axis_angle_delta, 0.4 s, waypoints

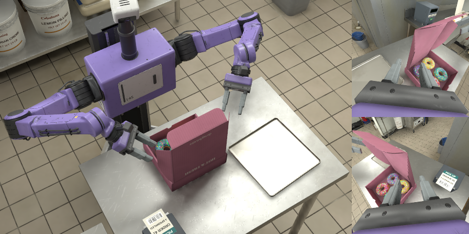R 510 -160 1151, 53 60 -60, 75 -66 1, 48. L 503 178 1134, 59 -63 -51, -73 -68 -2, 48. Base. Camera 1240 -462 2440, -51 28 -81, 51 86 -2

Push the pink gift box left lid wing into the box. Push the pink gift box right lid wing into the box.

right position: 2.0 0.2 -2.5; rotation: 0.50 -0.30 0.82 29.8; gripper: 7.0
left position: 2.4 -0.6 -0.9; rotation: -0.35 -0.21 -0.91 26.7; gripper: 7.1
base: 0.0 0.0 0.0
